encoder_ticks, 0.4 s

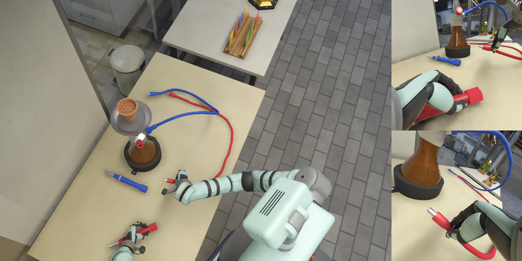R joints 48 1 -41 88 48 -150 170, 513 -10 832, 24 13 -96, 51 -86 1, 8, tips 13 25 105, 18 44 106, 3 46 106. L joints 21 21 11 88 98 -98 19, 482 228 783, -26 -62 -74, -92 38 0, 15, tips 13 -24 104, 17 -50 105, 4 -53 105. Torso joints 224. Base. Camera 137 306 2260, 30 -35 -89, -75 -66 0
2598,2058,1576,3047,2589,342,3978,8,13,25,105,18,44,106,3,46,106,2285,2289,2175,3045,3164,930,2265,15,13,-24,104,17,-50,105,4,-53,105,224,0,0,2048

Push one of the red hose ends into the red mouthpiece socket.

2600,2088,1477,3125,2607,416,3879,0,21,74,72,14,11,83,5,26,94,2285,2289,2175,3045,3163,930,2265,0,15,-45,97,17,-38,100,4,-44,102,224,0,0,2048
